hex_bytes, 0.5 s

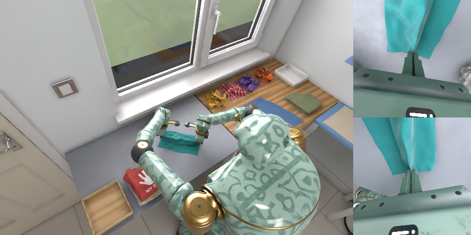R 179 998 589, 0 100 1, 20 -1 98, 2. L -38 1002 629, 0 100 1, -20 1 -98, 2. Base. Camera 1049, 4 79 61, 100 -5 0

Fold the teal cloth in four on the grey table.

8027A483682A7F87E4FFF811839830800800800F65800800800
